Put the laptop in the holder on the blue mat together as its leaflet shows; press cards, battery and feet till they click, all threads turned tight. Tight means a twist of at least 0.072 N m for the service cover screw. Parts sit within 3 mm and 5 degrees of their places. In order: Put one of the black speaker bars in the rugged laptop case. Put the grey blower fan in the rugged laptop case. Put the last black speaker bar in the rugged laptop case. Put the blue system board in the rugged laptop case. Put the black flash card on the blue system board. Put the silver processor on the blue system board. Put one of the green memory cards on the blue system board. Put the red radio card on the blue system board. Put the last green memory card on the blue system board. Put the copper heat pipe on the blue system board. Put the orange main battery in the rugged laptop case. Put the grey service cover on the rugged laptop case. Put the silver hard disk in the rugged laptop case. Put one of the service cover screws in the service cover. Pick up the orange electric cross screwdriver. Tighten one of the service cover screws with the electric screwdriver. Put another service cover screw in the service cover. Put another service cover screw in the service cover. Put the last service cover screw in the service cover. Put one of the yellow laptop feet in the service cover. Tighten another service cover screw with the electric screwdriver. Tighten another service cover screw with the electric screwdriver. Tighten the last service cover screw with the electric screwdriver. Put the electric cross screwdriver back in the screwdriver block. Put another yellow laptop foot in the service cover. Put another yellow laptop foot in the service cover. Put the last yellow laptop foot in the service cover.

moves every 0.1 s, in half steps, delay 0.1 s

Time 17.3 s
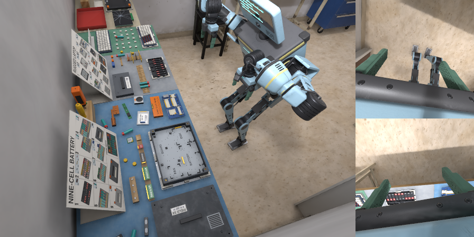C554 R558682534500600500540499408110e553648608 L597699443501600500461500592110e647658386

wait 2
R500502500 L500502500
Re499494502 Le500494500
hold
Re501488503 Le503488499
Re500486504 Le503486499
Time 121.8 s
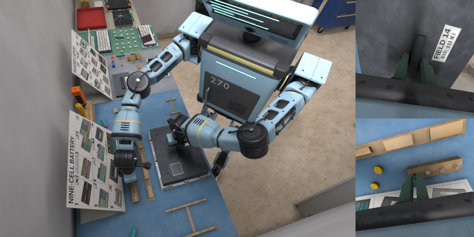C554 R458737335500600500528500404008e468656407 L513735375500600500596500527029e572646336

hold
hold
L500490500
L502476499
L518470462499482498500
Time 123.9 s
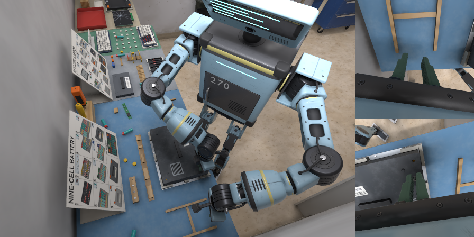C554 R541728346499600500528500404008e484650393 L546727298501600501500499600029e616640312

R523504502
R510502501 L500500500
R503502501
hold
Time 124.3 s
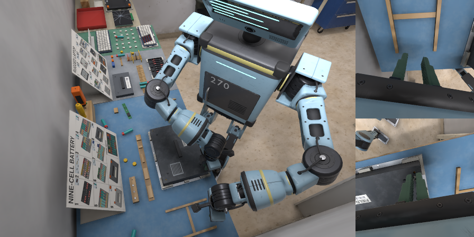C554 R546728346500600500528500404008e488651391 L546727298501600501501499600029e616640312

hold
hold
R503510501
R506518501
R504518502
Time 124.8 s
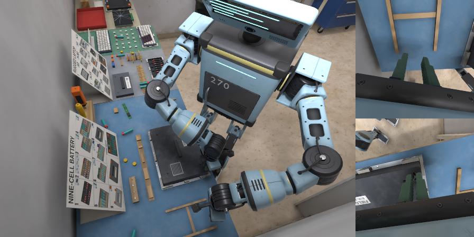C554 R547730347500600500528500404008e488652391 L546727298501600501501499600029e616639312

R500512500
R500510500
R500510500
hold
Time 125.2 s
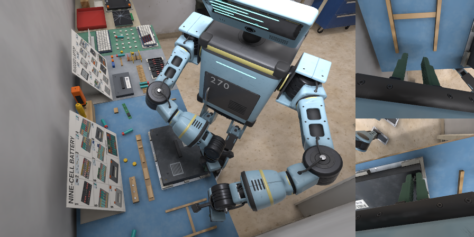C554 R547733347500600500528500404008e489654391 L546727298501600501501499600029e616639312

R500502500
R500502500502500499500
hold
hold
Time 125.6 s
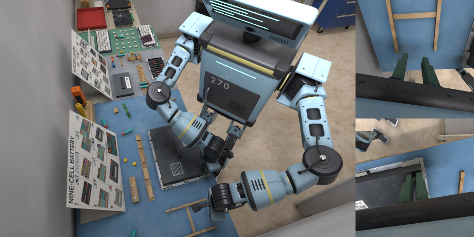C554 R547733347500600500528500404008e489654391 L546727298501600501501499600029e616639312

R500502500500500500510
R500502500500500500508
hold
L500500500
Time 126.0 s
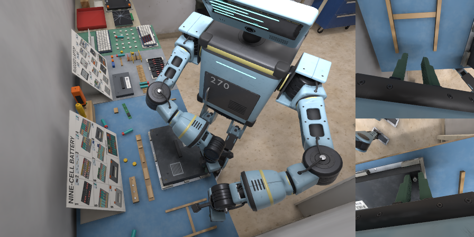C554 R547733347500600500528500404016e489654391 L546727298501600501501499600029e616640312

R500498500
R500484500
R492468503500502500500
R455450516500510500500
R415440531500522500540e420450542
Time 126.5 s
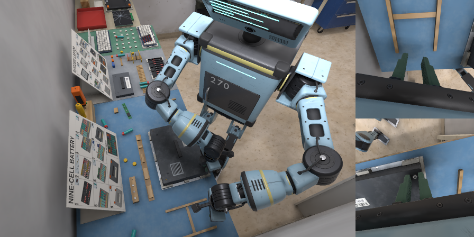C554 R546730347500600500527500404016e488652391 L546727298501600501501499600029e616640312

R388446541500528500540
R380460547502530499540
R377468546502532499530
R376472545500532500500
